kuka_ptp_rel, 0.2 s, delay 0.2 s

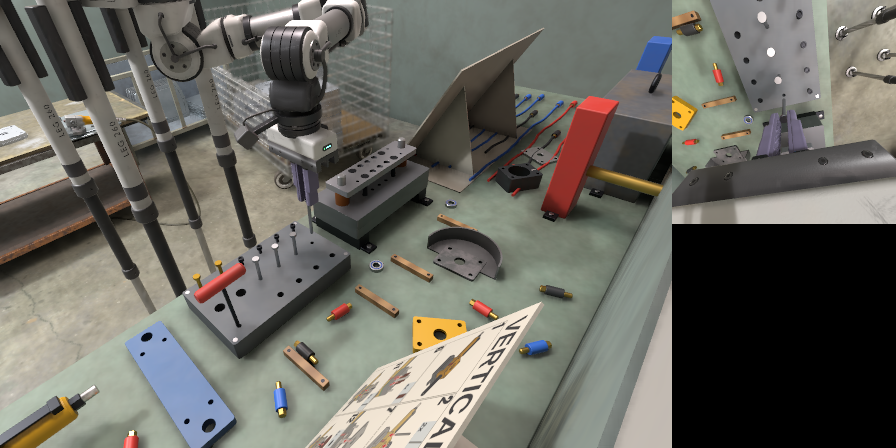R joints -36 99 86 114 80 91 26, 654 -168 991, 0 0 -100, -97 25 0, 11. Torso joints 668. Base. Camera 966 -596 1343, -41 67 -62, 87 48 -5

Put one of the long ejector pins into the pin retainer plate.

PTP_REL {A1 -2.37, A2 0.85, A3 -1.64, A4 -4.06, A5 -0.98, A6 2.25, A7 5.84}
GRIP(7.9)
